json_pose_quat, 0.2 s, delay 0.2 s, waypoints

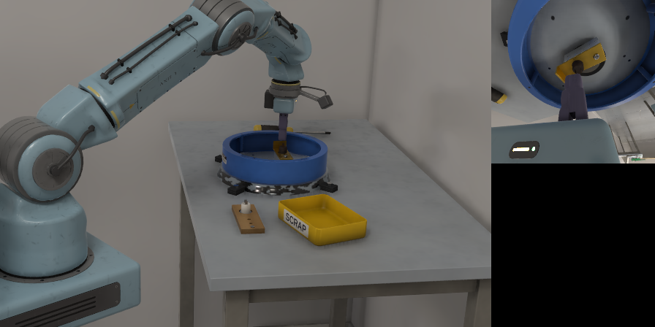R 709 115 89, -1 0 -100, -77 -64 1, 0. Camera -506 -1114 609, 63 70 -32, 75 -66 3
{"arm": {"position": [0.709, 0.115, 0.089], "rotation": [0.002, 0.906, -0.422, -0.005], "gripper": 0.000}}

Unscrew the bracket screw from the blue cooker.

{"arm": {"position": [0.705, 0.107, 0.090], "rotation": [0.003, 0.708, -0.706, -0.004]}}
